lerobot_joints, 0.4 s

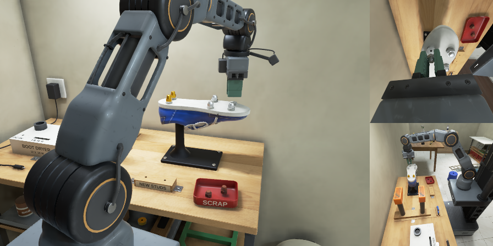R joints 10 33 70 0 78 -122, 585 -97 969, -1 0 -100, -93 -36 1, 15. Torso joints 385. Base. Camera -197 -277 1203, 85 36 -39, 39 -92 -1
{"j1.pos": 10.5, "j2.pos": 32.5, "j3.pos": 69.8, "j4.pos": 0.0, "j5.pos": 78.0, "j6.pos": -121.8, "grip.pos": 15, "t1.pos": 385.1, "forward.pos": 0.0, "left.pos": 0.0, "turn_left.pos": 0.0}

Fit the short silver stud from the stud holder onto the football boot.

{"j1.pos": 10.5, "j2.pos": 32.9, "j3.pos": 70.9, "j4.pos": 0.0, "j5.pos": 76.6, "j6.pos": -121.8, "grip.pos": 0, "t1.pos": 385.1, "forward.pos": 0.0, "left.pos": 0.0, "turn_left.pos": 0.0}
